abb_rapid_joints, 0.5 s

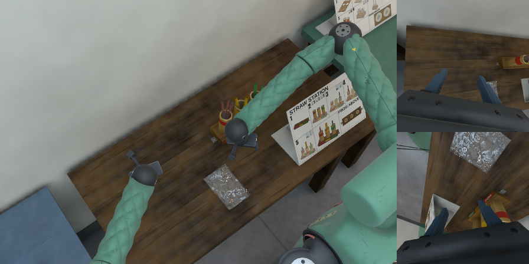R joints 93 26 -113 118 -98 88 -38, 595 -45 223, 0 -32 -95, 76 62 -21, 70. L joints 99 71 -114 122 -112 45 45, 715 342 296, 46 -27 -85, -27 -95 15, 70. Torso joints 848. Base. Camera 27 617 1876, 39 -29 -87, -60 -80 0
T_ROB_R: MoveAbsJ [92.6,25.9,-113.2,117.9,-98.1,88.2,-37.6], vmax, fine, tool0;
T_ROB_R: g_MoveTo 70.5;
T_ROB_L: MoveAbsJ [98.7,71.2,-114.4,121.9,-112.1,45.3,45.4], vmax, fine, tool0;
T_ROB_L: g_MoveTo 69.9;
Set_torso [848.0];
Set_base [0.0,0.0,0.0];

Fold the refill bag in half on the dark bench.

T_ROB_R: MoveAbsJ [94.3,45.7,-105.7,120.2,-94.5,79.3,-29.5], vmax, fine, tool0;
T_ROB_L: MoveAbsJ [104.0,73.3,-114.5,121.7,-113.3,50.9,39.2], vmax, fine, tool0;
Set_torso [847.2];
